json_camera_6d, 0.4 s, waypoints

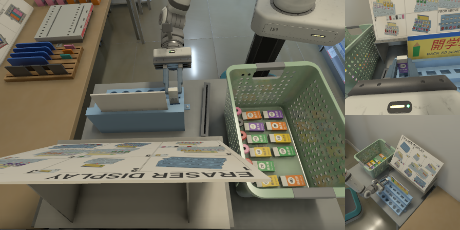R 2 -74 581, 2 99 -17, -100 3 7, 26. Camera 1427, -7 -50 -86
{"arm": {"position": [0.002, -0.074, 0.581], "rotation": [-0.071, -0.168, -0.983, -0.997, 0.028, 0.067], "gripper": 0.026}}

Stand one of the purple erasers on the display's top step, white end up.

{"arm": {"position": [0.003, -0.070, 0.590], "rotation": [-0.073, -0.164, -0.984, -0.997, 0.016, 0.072], "gripper": 0.000}}
